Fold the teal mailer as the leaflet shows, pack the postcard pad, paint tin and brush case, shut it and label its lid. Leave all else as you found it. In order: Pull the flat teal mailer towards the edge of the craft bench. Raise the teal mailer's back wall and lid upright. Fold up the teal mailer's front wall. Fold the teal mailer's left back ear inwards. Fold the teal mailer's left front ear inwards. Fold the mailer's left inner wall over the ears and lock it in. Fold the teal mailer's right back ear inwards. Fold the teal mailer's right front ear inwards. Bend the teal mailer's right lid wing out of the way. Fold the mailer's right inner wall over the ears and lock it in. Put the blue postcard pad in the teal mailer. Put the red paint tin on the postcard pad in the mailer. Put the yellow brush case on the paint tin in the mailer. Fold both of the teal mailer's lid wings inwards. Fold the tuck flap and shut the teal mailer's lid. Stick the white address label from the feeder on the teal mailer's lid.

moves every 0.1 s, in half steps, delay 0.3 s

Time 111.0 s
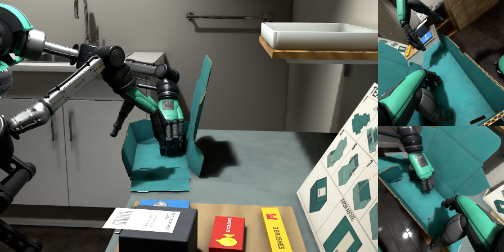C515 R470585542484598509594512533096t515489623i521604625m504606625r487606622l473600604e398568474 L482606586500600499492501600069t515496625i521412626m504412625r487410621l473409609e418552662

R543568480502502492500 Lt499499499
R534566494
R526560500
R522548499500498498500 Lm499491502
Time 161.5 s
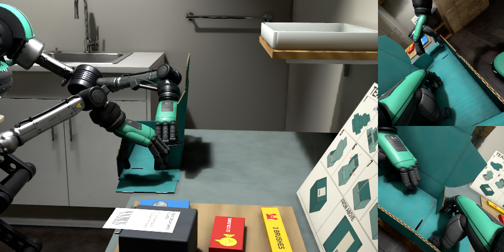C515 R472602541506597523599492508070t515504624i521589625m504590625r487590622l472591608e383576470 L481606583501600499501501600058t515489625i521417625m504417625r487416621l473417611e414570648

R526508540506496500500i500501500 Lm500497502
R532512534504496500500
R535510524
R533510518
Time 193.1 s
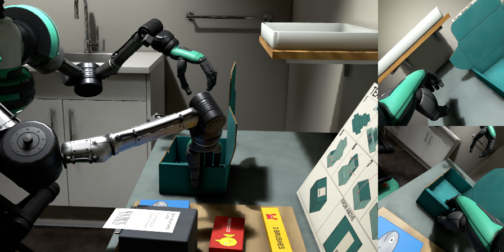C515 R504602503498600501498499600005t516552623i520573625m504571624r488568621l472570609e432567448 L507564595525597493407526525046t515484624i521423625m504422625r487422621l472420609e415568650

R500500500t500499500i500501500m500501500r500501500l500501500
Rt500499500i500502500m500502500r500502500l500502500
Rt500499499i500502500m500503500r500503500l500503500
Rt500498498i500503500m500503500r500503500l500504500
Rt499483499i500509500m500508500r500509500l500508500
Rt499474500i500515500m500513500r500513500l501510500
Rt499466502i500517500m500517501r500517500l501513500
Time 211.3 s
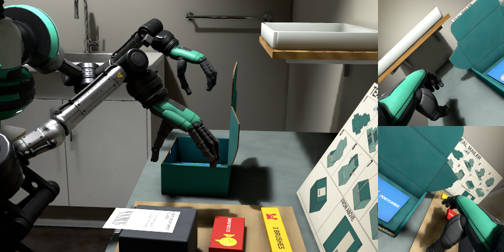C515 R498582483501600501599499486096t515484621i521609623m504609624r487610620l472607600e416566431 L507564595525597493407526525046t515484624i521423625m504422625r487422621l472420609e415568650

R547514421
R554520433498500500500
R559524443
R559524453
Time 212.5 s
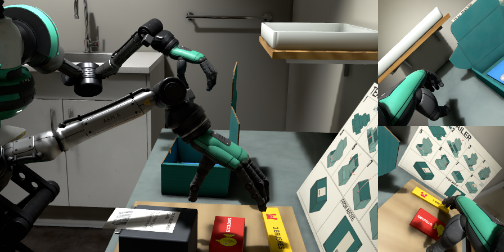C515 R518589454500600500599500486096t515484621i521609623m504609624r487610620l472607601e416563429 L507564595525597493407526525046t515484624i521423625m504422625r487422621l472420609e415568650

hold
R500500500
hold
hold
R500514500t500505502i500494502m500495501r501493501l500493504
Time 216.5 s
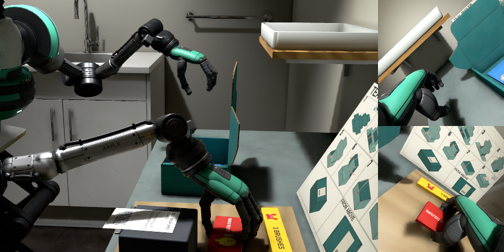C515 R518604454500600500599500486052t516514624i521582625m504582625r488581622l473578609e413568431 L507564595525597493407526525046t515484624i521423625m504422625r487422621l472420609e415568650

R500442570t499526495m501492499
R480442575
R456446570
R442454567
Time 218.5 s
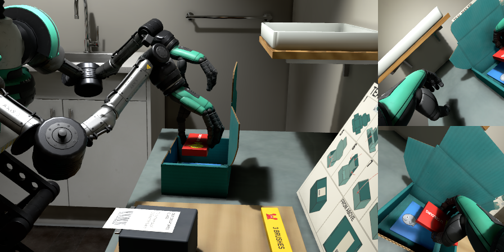C515 R506584533500600499599500486052t515514624i521581625m504582625r488582622l473578609e440569470 L507564595525597493407525525046t515484624i521423625m504422625r487422621l472420609e415568650

hold
hold
R500524500
R500548500e488514491
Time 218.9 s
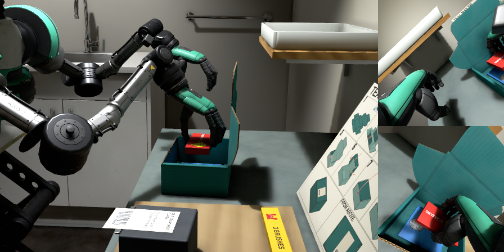C515 R507585536501600500599499486052t515514624i521581626m504582625r488582622l473578609e441569472 L507564595525597493407526525046t515484624i521423625m504422625r487422621l472420609e415568650

R498558500e486516491
R498552500
R500544498
R500532500
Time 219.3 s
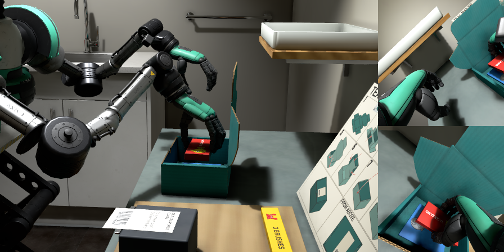C515 R507592536501600500599499486052t515514624i521581626m504582625r488582622l473578609e439571470 L507564595525597493407526525046t515484624i521423625m504422625r487422621l472420609e415568650

R500524500
R498520500t502526495i500485498
hold
hold
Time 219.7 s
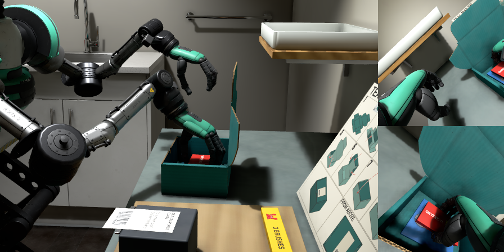C515 R507600536501600500599499486052t515514624i521581626m504582625r488582622l473578609e437574470 L507564595525597493407525525046t515484624i521423625m504422625r487422621l472420609e415568650

R500502500
hold
R500498500
hold
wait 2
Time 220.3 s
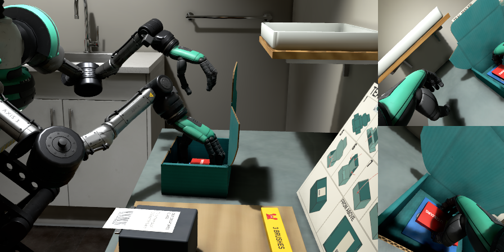C515 R507602536501600500599499486052t515514625i521581626m504581625r488581622l473578609e436575470 L507564595525597493407525525046t515484624i521423625m504422625r487422621l472420609e415568650

R500500500t501523496i500487498m500493499r500497500
Rt500510499i500495500m500497500r500499500
Rt500499500i500501500m500501500r500501500
Rt500499500i500501500m500501500r500501500l500501500
Rt500499500i500502500m500502500r500502500l500503500
Rt500498500i500502500m500502500r500503500l500504500
Rt500496500i500504500m500504500r500505500l500506500
Rt500492500i500506500m500506500r500506500l500507500
Rt500495500i500503500m500504500r500504500
hold
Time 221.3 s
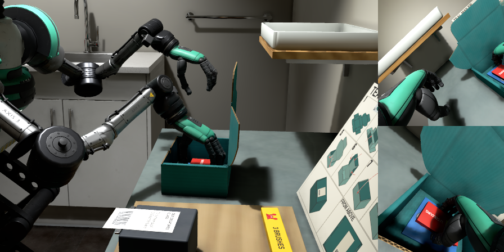C515 R507602536501600500599499486060t515510625i521585626m504585625r488585622l473583609e436575470 L507564595525597493407526525046t515484624i521423625m504422625r487422621l472420609e415568650

Rl500501500
Rl500502500
Rl500502499
hold
hold
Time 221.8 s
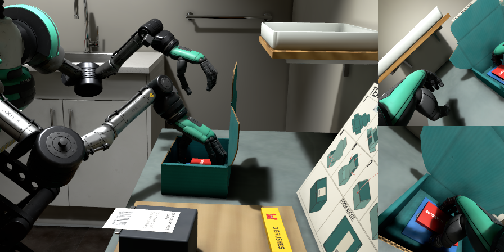C515 R507602536501600500599499486068t515505625i521588626m504589625r488589622l473589609e436575470 L507564595525597493407526525046t515484624i521423625m504422625r487422621l472420609e415568650

R498486500l499503499
R498470500
R498446494
R497428484
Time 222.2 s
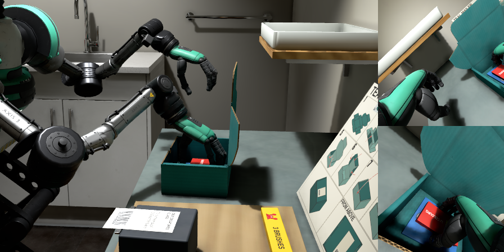C515 R507601536501600500599499486068t515505625i521588626m504589625r488589622l474587610e436574470 L507564595525597493407526525046t515484624i521423625m504422625r487422621l472420609e415568650

R492426457
R484440429
R483462405e478490427
R484482393e467494416
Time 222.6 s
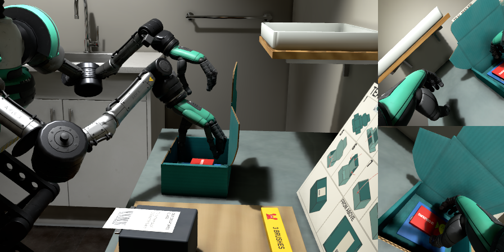C515 R506588532501600500599499486068t515505625i521588626m504589625r488589622l473588610e438571467 L507564595525597493407526525046t515484624i521423625m504422625r487422621l472420609e415568650

R486492389
R486496389
R490496389
R494498389
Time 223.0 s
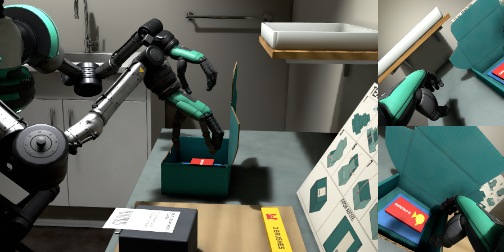C515 R503583510501600500599499486068t515505625i521588626m504589625r488589622l473588610e431570451 L507565595525597493407525525046t515484624i521423625m504422625r487422621l472420609e415568650

R510502390500498500500
R528504393500496500500
R546508400500494500500
R561510409500492500500
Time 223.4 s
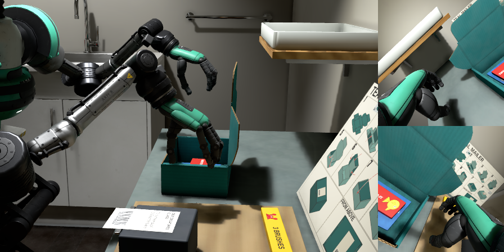C515 R502583489501600500599499486068t515505625i521588626m504589625r488589622l473588610e423569439 L507564595525597493407526525046t515484624i521423625m504422625r487422621l472420609e415568650

R577510422500492500500
R588512437500490500500e537482516
R595516451
R596520461500496498500
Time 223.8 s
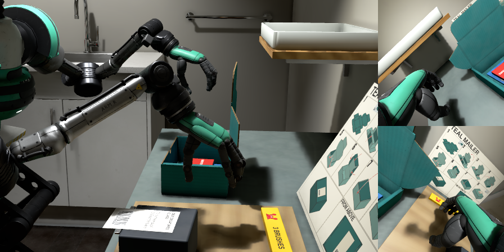C515 R515585467500600500600500492068t515505625i521588626m504589625r488589622l473588610e419565432 L507564595525597493407526525046t515484624i521423625m504422625r487422621l472420609e415568650

R588526473
R575530480498498498500
R549522491
R520510499
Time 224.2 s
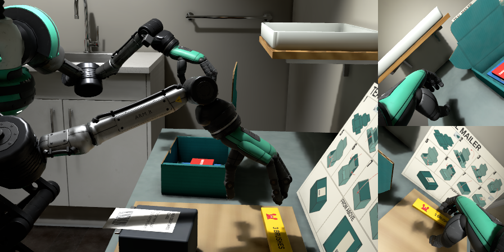C515 R535590458499600501600501497068t515505625i521588626m504589625r488589622l473588610e430561440 L507564595525597493407526525046t515484624i521423625m504422625r487422621l472420609e416568650

hold
hold
hold
hold
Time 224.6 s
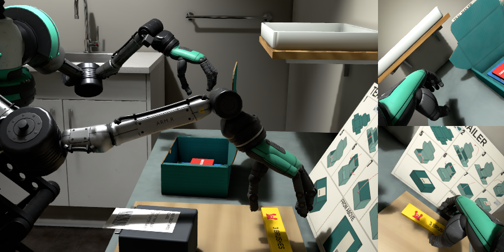C515 R541593456499600500600501497068t515505625i521588626m504589625r488589622l473588610e434559445 L507564595525597493407526525046t515484624i521423625m504422625r487422621l472420609e416568650

R498514502t500504500i500497500m500496500r500496500l499498500
R496526502m500495500l499498500
R496534500t500504500i500497500m500495500r500495500l499499499
R498532500t499504500i500496500m500495500r500495500l499502499
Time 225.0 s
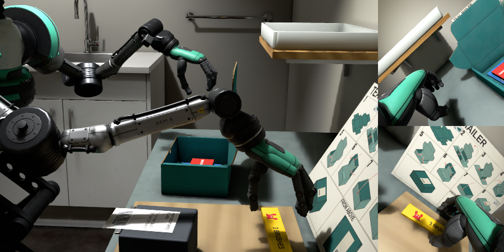C515 R541594457500600500600500497067t515505625i521587626m504588625r488588622l473587610e434560445 L507564595525597493407526525046t515484624i521423625m504422625r487422621l472420609e415568650

R500528500t499504500l499503498
R500524500t500502500i500499500m500499500l499501498
R500520500t501510499i500495499m500497499
R498518500t500502500i500499500m500499500l499503498
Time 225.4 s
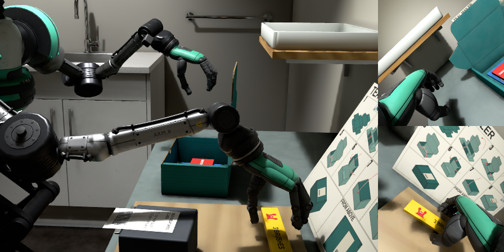C515 R540600457500600500600500497056t515511625i521583626m504581625r488582622l473582611e433562445 L507564595525597493407525525046t515484624i521423625m504422625r487422621l472420609e415568650

R500512500t500511499i500494500m500497500l500501499
Rt500496500i500501500m500501500
Rt500496500
hold
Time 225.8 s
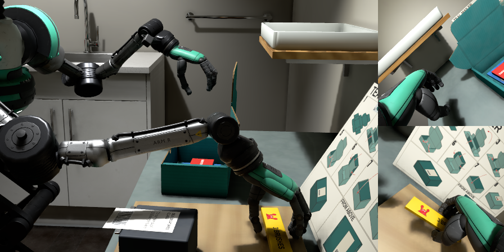C515 R540604457500600500600500497049t515516624i521580625m504580625r488581622l472585609e433563446 L507564595525597493407526525046t515484624i521423625m504422625r487422621l472420609e415568650

Rt500503500i500497500m500497500r500497500l500497500
Rt500510500i500490500m500491500r500492500l500491500
Rt500512500i500488500m500488500r500488500l500487500
Rt500511500i500488500m500488500r500488500l500488500
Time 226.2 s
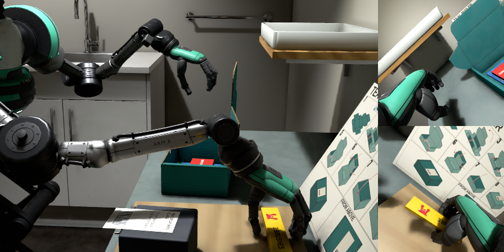C515 R541604457500600500600500497052t515513624i521580625m504581625r488581622l473583609e433564446 L507564595525597493407526525046t515484624i521423625m504422625r487422621l472420609e415568650

Rt500501500i500499500m499500500r500493500l500494500
Rt501509498i500497499m500501499
Rt501518495i499494498m500499499r500497499
Rt501521494i499490497m500496499
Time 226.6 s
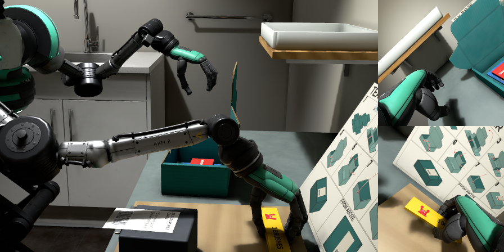C515 R541604457500600500600500497032t515522625i521569626m504569626r488569622l473569609e433564446 L507564595525597493407526525046t515484624i521423625m504422625r487422621l472420609e415568650

Rt501520494i499487497m500494499r500496499
Rl500498500
Rt500519495
Ri500487497
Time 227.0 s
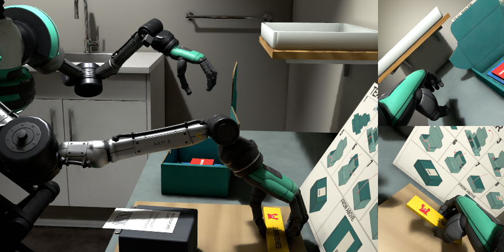C515 R541604457500600500600500497029t516526624i521570625m504570625r487569622l473569609e433564446 L507564595525597493407526525046t515484624i521423625m504422625r487422621l472420609e415568650

hold
R498494500
R492476500
R482454503500502500500
R459436510500506500500
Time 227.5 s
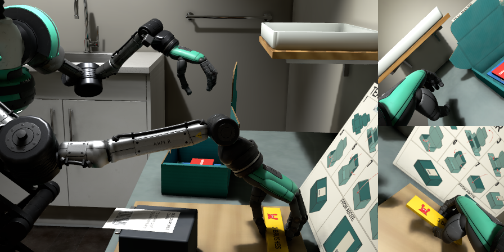C515 R541604457500600500600500497029t516525624i521570625m504569625r487568622l473567609e432564446 L507564595525597493407526525046t515484624i521423625m504422625r487422621l472420609e415568650

R439432521500508500500
R424434526e460494456
R420438529t499520494
R418448535
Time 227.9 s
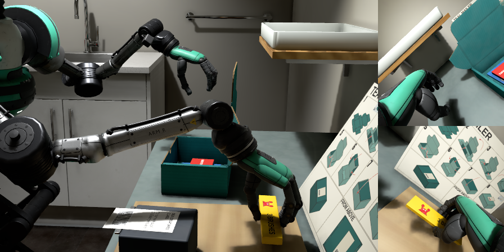C515 R536596457500600500600500495029t516525624i521570625m504569625r487568622l473567609e430563442 L507564595525597493407525525046t515484624i521423625m504422625r487422621l472420609e415568650

R415460541
R417478551
R420494566
R435500578
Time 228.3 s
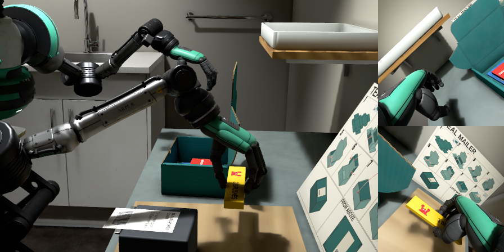C515 R518582465501600500600499493029t515525624i521570625m504569625r487568622l473567609e419563432 L507564595525597493407526525046t515484624i521423625m504422625r487422621l472420609e415568650

R455502590
R476506599
R494506604
R504506604500500502500e557512561
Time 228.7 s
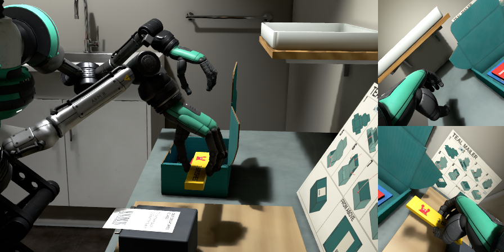C515 R504580476501600500600499492029t515525624i521570625m504569625r487568622l473567609e415565430 L507564595525597493407526525046t515484624i521423625m504422625r487422621l472420609e415568650

R508506603500500502500e556506565
R512504603t499519494i500488497r501496499
R514502601
R514504597
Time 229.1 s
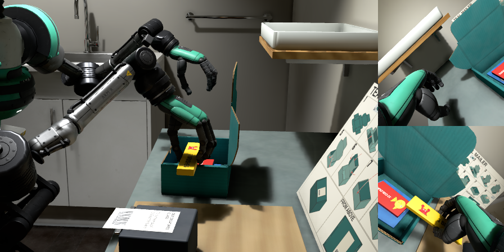C515 R501582501500600500600500492029t515525624i521570625m504569625r487568622l473567609e428569444 L507564595525597493407525525046t515484624i521423625m504422625r487422621l472420609e415568650

R515506589
R515508579
R514510565
R508508539
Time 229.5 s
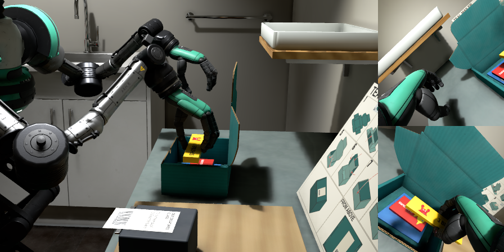C515 R504583520500600500600500493029t515525624i521569625m504569625r488568622l473567609e435569457 L507564595525597493407526525046t515484624i521423625m504422625r487422621l472420609e415568650

hold
hold
hold
hold
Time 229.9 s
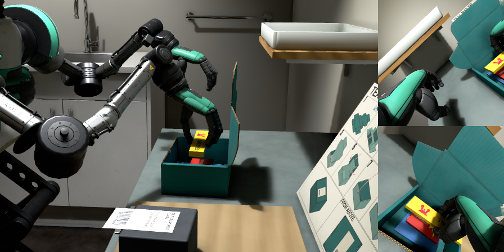C515 R507585533500600500600500493029t515525624i521569625m504569625r488568622l473567609e440569468 L507564595525597493407525525046t515484624i521423625m504422625r487422621l472420609e415568650

hold
R500512500
R500524498
R500532498
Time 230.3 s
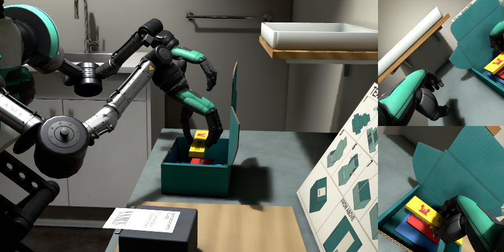C515 R507585533500600500600500493029t515525624i521569625m504569625r488568622l473567609e440569468 L507564595525597493407526525046t515484624i521423625m504422625r487422621l472420609e415568650

R500534498e492508492
R500536500
R500534500
R500526500
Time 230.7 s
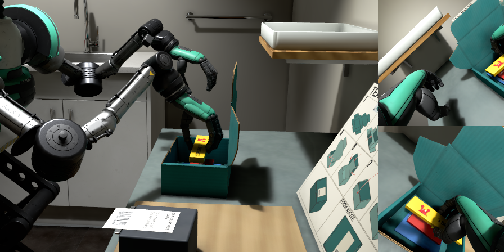C515 R507589533500600500600500493029t515525624i521569625m504569625r488568622l473567609e438571467 L507564595525597493407526525046t515484624i521423625m504422625r487422621l472420609e415568650

R498518500
R498514500
R500514500
hold
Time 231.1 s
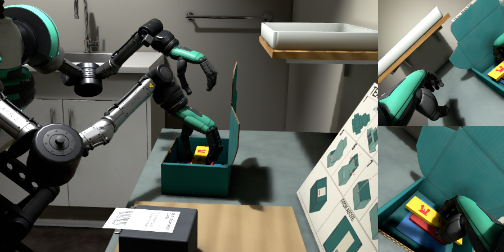C515 R507596533500600500600500493029t515525624i521569625m504569625r488568622l473567609e437573466 L507564595525597493407526525046t515484624i521423625m504422625r487422621l472420609e415568650

hold
hold
Rt499510498i500494499m500497499r500498499 Lt500506500i500494500m500494500r500494500l500494500
Rt501500500i500499500m500499500r500499500 Lt500510500i500490500m500490500r500490500l500491500
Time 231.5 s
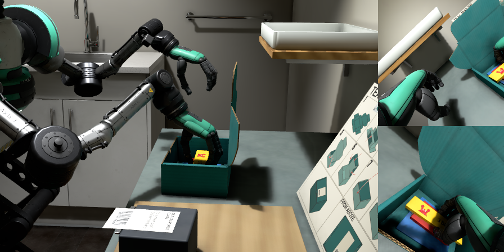C515 R507598533500600500600500493029t515525624i521569625m504569625r488568622l473567609e436574466 L507564595525597493407526525046t515484624i521423625m504422625r487422621l472420609e415568650

Rt500499500i500501500m500501500r500501500l500501500
Rt500499500i500502500m500502500r500502500l500502500
R498502500t500499500i500503500m500503500r500503500l500503500 Lr500499500
Rt500498500i500503500m500503500r500503500l500504500 Ll500499500
Rt500492500i500509500m500508500r500510500l500513500
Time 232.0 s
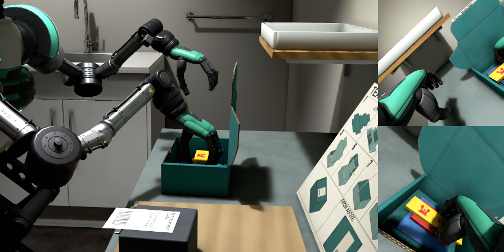C515 R507598533500600500600500493033t515522624i521570625m504570625r488569622l473568609e436574466 L507564595525597493407526525064t515493624i521414625m504413625r487413621l472411609e415568650

Rt500487500i500516500m500513500r500513500l500517500
Rt500484500i500522499m500515500r500514500l500515500
Ri500515499m500511500r500511500
Ri500504500
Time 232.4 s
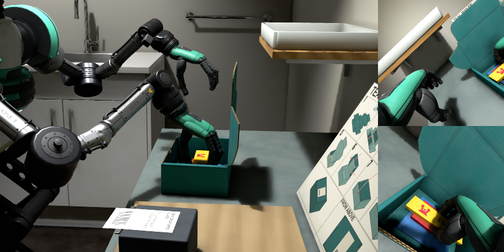C515 R507599533500600500600500493039t515520624i521573625m504574625r488574622l473574609e436574466 L507564595525597493407526525066t515494624i521413625m504413625r487412621l472410609e415568650

R500498500i500497500l500503499
hold
Ri500498500
hold
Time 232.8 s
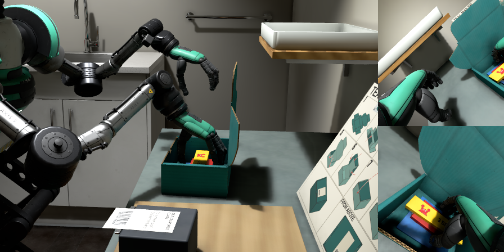C515 R507599533500600500600500493071t515504624i521593625m504589625r488589622l473589609e436574466 L507564595525597493407526525066t515494624i521413625m504413625r487412621l472410609e415568650

hold
R500490500
R500472500
R496450498
R492432492
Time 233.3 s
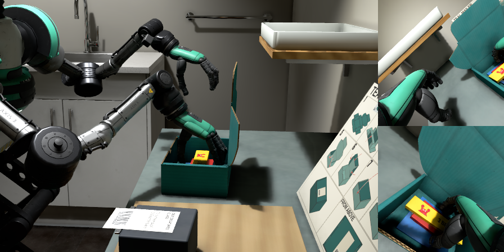C515 R507599533500600500600500493071t515504624i521590625m504589625r488590622l473592608e436573466 L507564595525597493407526525066t515494624i521413625m504413625r487412621l472410609e415568650

R488426473500488500500
R479434447500466498500e488478433
R474446426500450494500
R477456419502442494500
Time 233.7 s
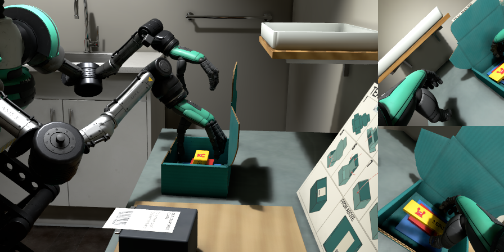C515 R506589532500600500600500493071t515504624i521590625m504589625r488590622l473592608e438571466 L507564595525597493407526525066t515494624i521413625m504413625r487412621l472410609e415568650

R481464417502440494500
R487466413502438494500
R489468413504438492500
R489470415506440492500
